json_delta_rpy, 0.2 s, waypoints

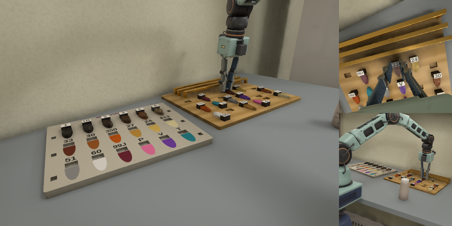R 646 -258 39, 12 -1 -99, -13 -99 0, 23. Base. Camera 156 405 275, 73 -56 -40, -62 -78 -4

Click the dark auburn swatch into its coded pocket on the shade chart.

{"arm": {"position": {"x": 0.0, "y": 0.0, "z": 12.0}, "grip": 0.00}}
